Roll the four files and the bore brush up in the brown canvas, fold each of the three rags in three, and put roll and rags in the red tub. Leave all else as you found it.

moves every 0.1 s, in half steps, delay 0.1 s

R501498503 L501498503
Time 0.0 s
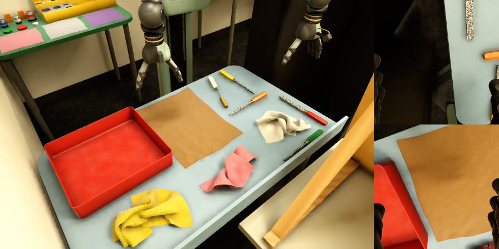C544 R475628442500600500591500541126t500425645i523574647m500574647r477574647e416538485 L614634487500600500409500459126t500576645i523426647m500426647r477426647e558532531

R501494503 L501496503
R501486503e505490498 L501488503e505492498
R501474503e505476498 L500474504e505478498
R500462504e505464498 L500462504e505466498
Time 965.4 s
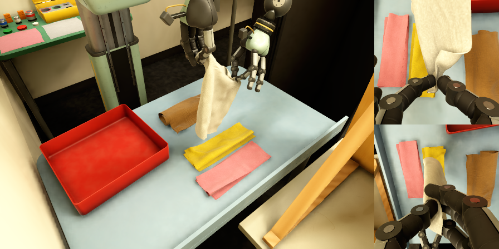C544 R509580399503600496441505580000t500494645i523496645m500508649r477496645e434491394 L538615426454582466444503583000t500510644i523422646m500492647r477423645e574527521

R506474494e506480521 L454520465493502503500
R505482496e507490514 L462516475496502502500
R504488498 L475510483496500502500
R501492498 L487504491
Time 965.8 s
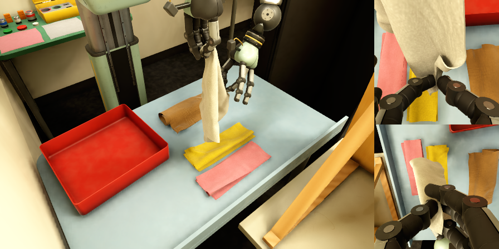C544 R511575398503600495441506580000t500494645i523496645m500508649r477497645e435486398 L529620418451579464446505584000t500510644i523422646m500492647r477423645e574530513

L494500498
hold
hold
hold
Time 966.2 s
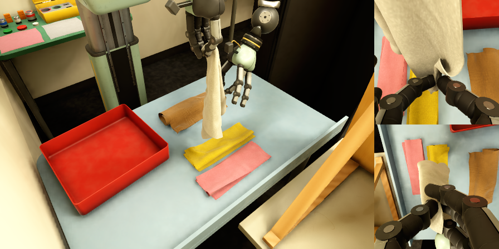C544 R512575398503600495441506580000t500494645i523496645m500508649r477497646e435486398 L528621417450579463446505584000t500510644i523422646m500492647r477423645e574531513

hold
R496498499 L497500501
hold
L497500501
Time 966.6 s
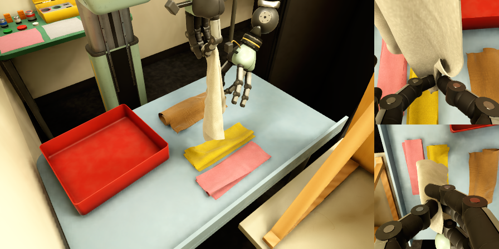C544 R512575397503600495441506580000t500494645i523496645m500508649r477497646e435486398 L528621417450579463446505584000t500510644i523422646m500492647r477423645e574531513

hold
hold
hold
hold
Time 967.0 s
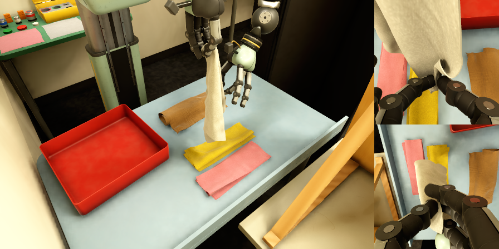C544 R511575397503600495441506580000t500494645i523496645m500508649r477497646e435486398 L528621417450579463446505584000t500510644i523422646m500492647r477423645e574531513

hold
hold
hold
hold
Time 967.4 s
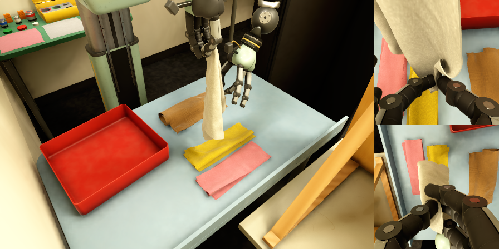C544 R511575397503600495441506580000t500494645i523496645m500508649r477497646e435486398 L528621417450579463446505584000t500510644i523422646m500492647r477423645e574531513

Lt500499501m500508497
Lt500519507i500502501m500482505r500501501
Lt500547506i500503501m500455505r500503501
Lt500560500i500503501m500438500
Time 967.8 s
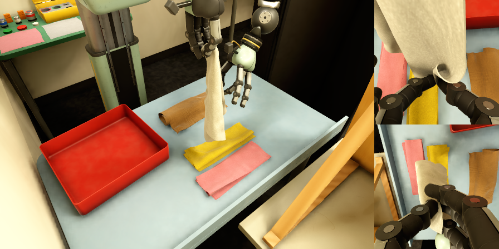C544 R511575397503600495441506580000t500494645i523496645m500508649r477497646e435486398 L528621417450579463446505584000t500511645i523422646m500492648r477423645e574531513

Lt500549496
Lt500530493i500501500m500474494r500501500
Lm500488496
Lt500508496
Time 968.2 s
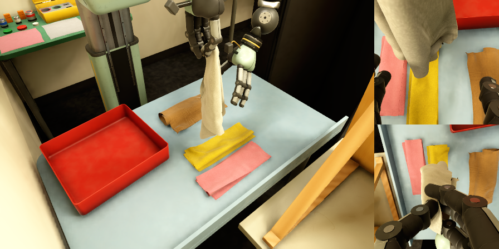C544 R511574397503600495441506580000t500494645i523496645m500508649r477496645e435486398 L528621417451579463446505584118t500568649i523426647m500432649r477426646e574531512

Lt500504498
Lm500498499
hold
hold
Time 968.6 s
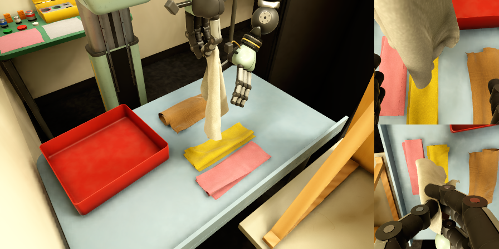C544 R511574397503600495441506580000t500494645i523496645m500508649r477496645e435486398 L528621417451579463446505584126t500575645i523426647m500427647r477426646e574531512

hold
L523492520497506498500
L547488538496510495500
R496498502 L558486546496510495500
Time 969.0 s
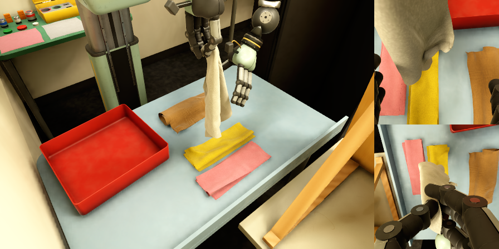C544 R511574397503600495441506580000t500494645i523496645m500508649r477496645e435486398 L528621417450579463446506584126t500575645i523426647m500426647r477426646e574531514

L553484543495508497500e502488540
L532490528497504498500e498490521
L507496507498502499500
hold
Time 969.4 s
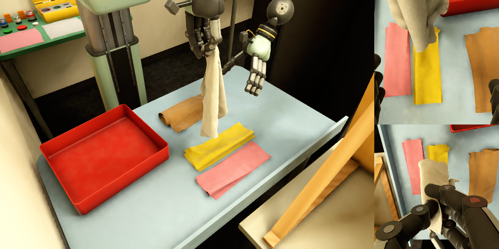C544 R511574398503600495441506580000t500494645i523496645m500508649r477496645e435486398 L541618426450579463452510587126t500575645i523426647m500426647r477426646e574528524

hold
hold
hold
L498496503
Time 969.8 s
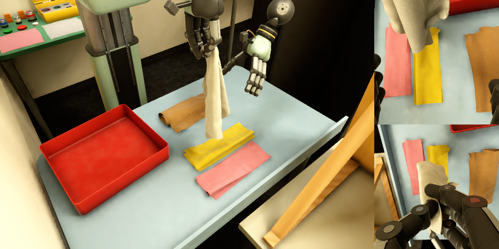C544 R511575397503600495441506580000t500494645i523496645m500508649r477496645e435486398 L541619426450579463453511587126t500575645i523426647m500426647r477426646e574528523

hold
hold
hold
hold
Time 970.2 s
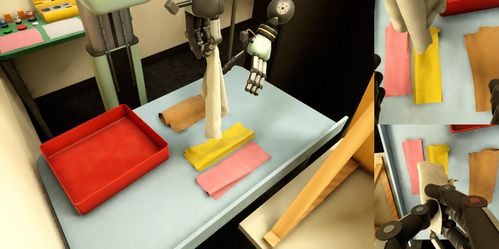C544 R511574397503600495441506580000t500494645i523496645m500508649r477496645e435486398 L541618427450579463453511587126t500575645i523426647m500426647r477426646e574528524

hold
hold
hold
hold
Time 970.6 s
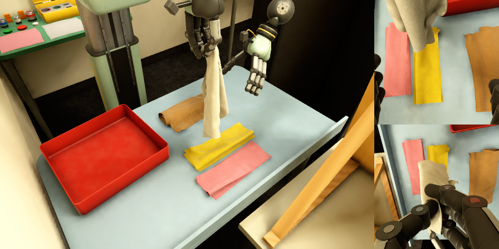C544 R511574397503600495441506580000t500494645i523496645m500508649r477496645e435486398 L541618426450579463453511587126t500575645i523426647m500426647r477426646e574528524

hold
hold
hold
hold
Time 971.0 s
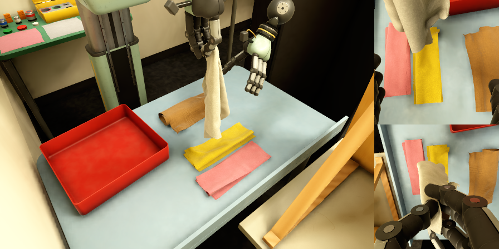C544 R511574397503600495441506580000t500494645i523496645m500508649r477496645e435486398 L541618426450579463453511587126t500575645i523426647m500426647r477426646e574528524

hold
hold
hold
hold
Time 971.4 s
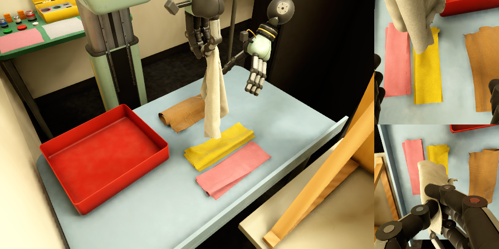C544 R511574397503600495441506580000t500494645i523496645m500508649r477496645e435486398 L541618426450579463453511587126t500575645i523426647m500426647r477426646e574528524

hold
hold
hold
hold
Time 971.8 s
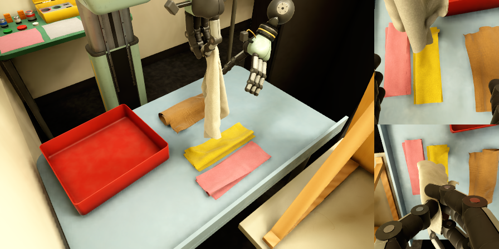C544 R511574397503600495441506580000t500494645i523496645m500508649r477496645e435486398 L541618426450579463453511587126t500575645i523426647m500426647r477426646e574528524

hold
L497498501498502499500i500501500m500501500r500501500
R497498501498502499500 Lt500496500i500504500m500504500r500505500
R497498501499504497500 L497498501498506496500t500492500i500507500m500508500r500508500
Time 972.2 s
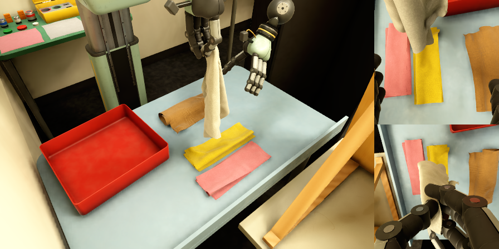C544 R511574397504600495441506580000t500494645i523496645m500508649r477496645e435486398 L541618426450579463453511588126t500575645i523427647m500427647r477427647e574528524

R496498502501504498500 L497498501494508494500t500490500i500509500m500510500r500510500
R496500499500506500500 L496500499492510494500t500490500i500510500m500510500r500510500
R496498499500508500500 L496500502490514493500t500492500i500511500m500510500r500510500
R497498501500510500500 L496500502488516492500t500493500i500511500m500510500r500510500
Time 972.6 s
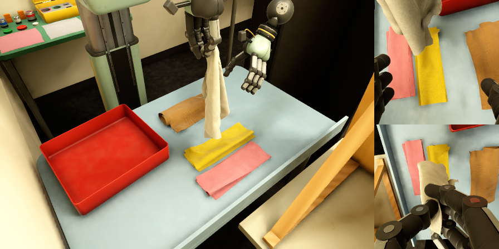C544 R511575397504600494444507583000t500494645i523496645m500508649r477496645e434486398 L541619426451579463460517590107t500564646i523439647m500439647r477439647e574528524

R496498502501512498500 L496500502487518491500t500494500i500511500m500511500r500511500
R496498502501512498500 L496500502486520488500t500494499i500511500m500511500r500511500
R496498499501512498500 L496500499484522487500t500493499i500511500m500511500r500511500
R496500499500514500500 L496502499484522487500t500492499i500511500m500511500r500512500
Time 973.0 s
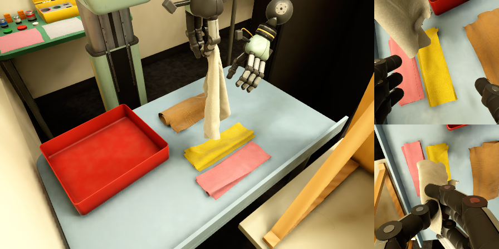C544 R511574397504600495451507587000t500494645i523496645m500508649r477496645e434486397 L541619427451578462472527592090t500558646i523450647m500450647r477451647e574528524

R497500501500514500500 L496502502483524486500t500491500i500511500m500511500r500512500
R496498502501514498500 L496502502483526486500t500490500i500512500m500511500r500512500
R496498502501516498500 L497502501480526487500t500490500i500512500m500512500r500511500
R496498499501516498500e503500502 L496500499480526487500t500490500i500512500m500512500r500512500e502510501
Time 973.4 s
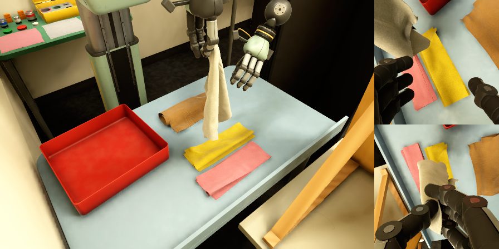C544 R511574397504600495460506591000t500494645i523496645m500508649r477496645e434487397 L540620427452578461493541591068t500549645i523463647m500463647r477465647e574528524

R497498501501516498500 L494502501481526485500t500490500i500511500m500512500r500507500
R496498502500516500500e504494508 L494502501481526485500t500489500i500506500m500506500r500505500
R494500501500516500500 L496500502479528484500t500489500i500504500m500504500r500504500
R497498501501516498500 L497500501481528482500t500488500
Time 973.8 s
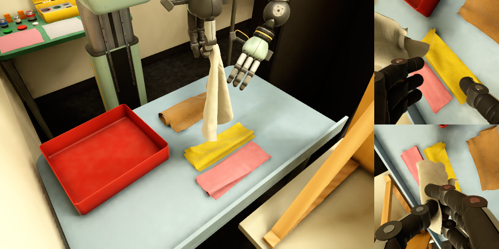C544 R511574397504600495473506596000t500494645i523496645m500508649r477496645e435487397 L540620427452577459518555582042t500536645i523476647m500476647r477475647e575529525

R497498501501516498500 L496502499481528482500t500498500m500502500r500501500
R496498499501516498500 L496502499481528485500t500496499i500503499m500503499r500503499
R496500499501516498500e503500502 L496502502483526486500t500498500i500501500m500501500r500501500e501514503
R497498501500516500500 L497502501481524485500t500494500
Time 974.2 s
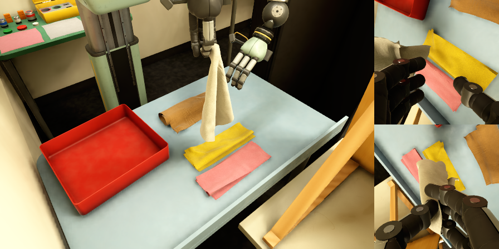C544 R511575397504600495485505599000t500494645i523496645m500509649r477496645e434487397 L540621426452577458541562567033t500530645i523479647m500479647r477478646e574529526

R496498502498514499500 L494502501482524483500i500499500m500499500
R496498502499512497500 L496500499484524485500t500498500i500501500m500501500r500501500
R496500499501512498500 L496500499484522487500t500498500i500499500m500499500r500499500
R496498499501512498500 L496502499486522488500r500499500
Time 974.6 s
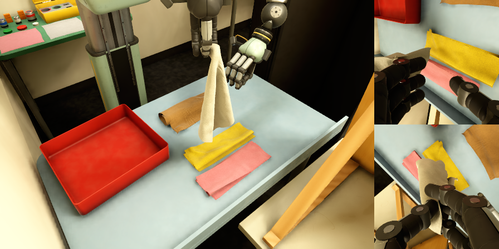C544 R511574398504600494494506600000t500494645i523496645m500509649r477496645e434487397 L540622427453577456557564551029t500525645i523479647m500478647r477478647e575530527

R497498501500512500500 L496502499487522487500i500499500m500499500
R497498501500512500500 L496500499486522486500
R496498502501512498500e504498505 L496502499483522486500e502514501
R496498502501512498500 L496502499483524486500
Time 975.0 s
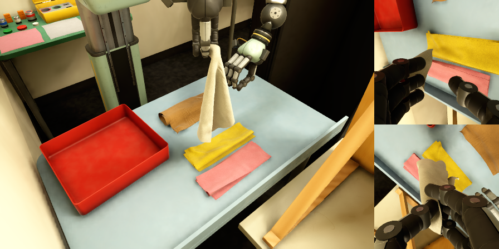C544 R511575397504600494503505600000t500494645i523496645m500509649r477496645e435487397 L539622426453576456571563533029t500524645i523478647m500478647r477478647e575530526

R496498502501512498500e504494508 L494500501484526485500
R496498499501514498500 L494500498484526485500
R496498499500514500500 L494502498482526483500r500501500
R497498501500514500500 L494502498482526483500
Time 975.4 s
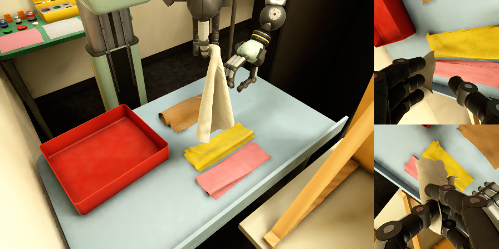C544 R511574397504600495513505599000t500494645i523496645m500509649r477496645e434486398 L539623426453576455581557511029t500524645i523478647m500478647r477477647e575531526

R497498501501512498500 L496502499482526483500
R497498501501512498500 L494502498482526483500e501508496
R494500501500514500500 L494502498482526483500
R496500502500514500500 L494502498482526483500e501512498
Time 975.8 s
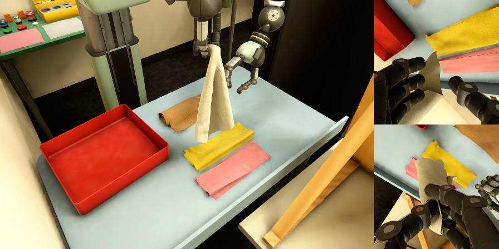C544 R511574397504600495524504597000t500494645i523496645m500509649r477496645e434487397 L538624425453575454588545484029t500524645i523478647m500478647r477478647e575532526

R496498502501512498500 L494502498482526483500
R496498499501512498500 L494502498484526485500
R496498499501512498500 L494502498484526485500
R497498501498512499500e504498505 L494502498484524485500
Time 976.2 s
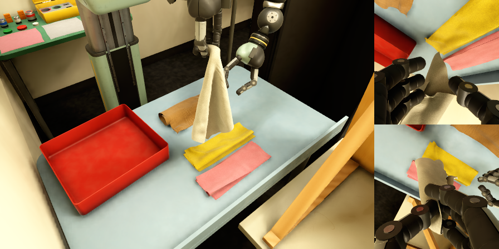C544 R511575397504600495533503594000t500494645i523496645m500509649r477496645e434487397 L537625425453575454587532464029t500524645i523478647m500478647r477478647e575533526

R497498501498512499500 L494502498484524485500
R496498502501512498500e504494508 L493500500484524485500
R496498502501512498500 L496500499484522485500e500512500
R496498499500510500500 L494500498484520487500
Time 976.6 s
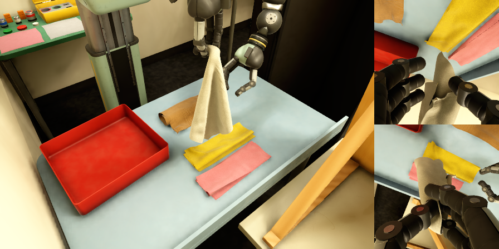C544 R511575397504600495542503591000t500494645i523496645m500509649r477496645e434486397 L537626424453575453581515443029t500524645i523478647m500478647r477478647e575533525

R496498499500510500500 L494502498486520488500
R497500501501510498500 L494502498487520487500
R497500501501508498500 L495502497489518488500
R494498501500508500500 L496500499489516491500
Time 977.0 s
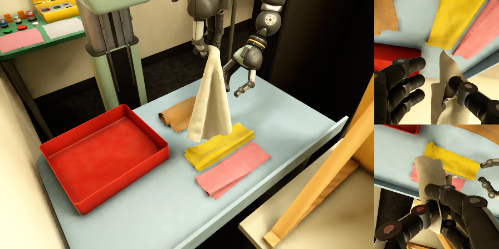C544 R512575397504600495549503587000t500494645i523496645m500509649r477496645e434486397 L536626424453574452572501430029t500524645i523478647m500478647r477478647e575534525

R496498502500508500500 L496500499489514491500
R496498502501506498500 L497500501491512492500
R497498501501504498500 L496500499493510493500
R496498499500504500500 L496498499493508493500
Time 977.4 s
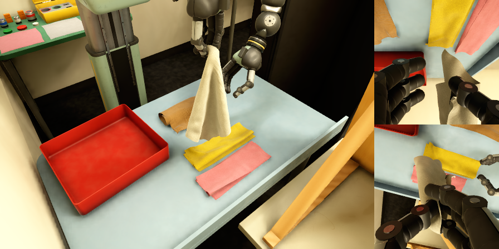C544 R511574397504600495553502585000t500494645i523496645m500509649r477496645e434487397 L536627424452574452564491423029t500524645i523478647m500478647r477478647e575534525

R496498499500504500500 L496498499494508494500
hold
L497498501498502499500
hold
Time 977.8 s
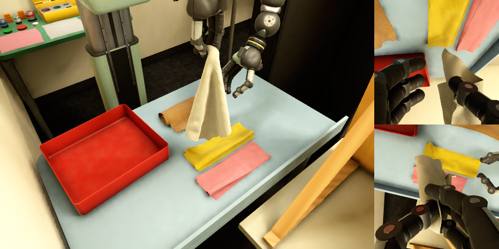C544 R511574397504600495555502584000t500494645i523496645m500509649r477496645e434487397 L535627423453574452560487421029t500524645i523478647m500478647r477478647e575534525

hold
hold
hold
L500488471502500501500
L501478443505498503500
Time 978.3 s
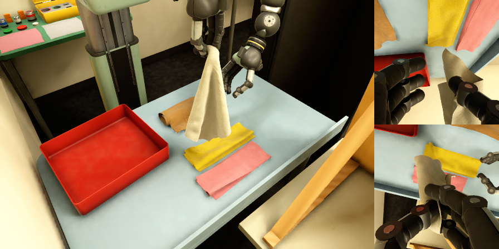C544 R511574397504600495555502584000t500494645i523496645m500509649r477496645e434487397 L535627423453574452560486421029t500524645i523478647m500478647r477478647e575534525

L502472432507498504500
L503474437507498504500
L502482461
L499492487
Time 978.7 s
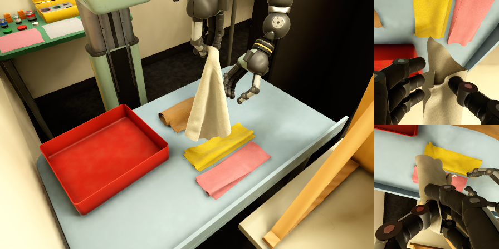C544 R511575397504600495555502584000t500494645i523496645m500509649r477496645e434487397 L537622409451574454561492421029t500524645i523478647m500478647r477478647e574532513

R497498505
hold
hold
hold
